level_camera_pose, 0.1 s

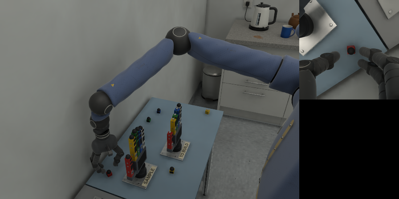R -226 877 799, 0 100 1, -91 0 -41, 40, tips 0 -32 177, 15 31 178, -15 31 178. Base. Camera 941, -2 55 83, 100 4 0
R443719450500600501409500459040t500500500i500500500m500500500 B500500500

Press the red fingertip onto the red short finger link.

R443720450500600501407500465040t500499500
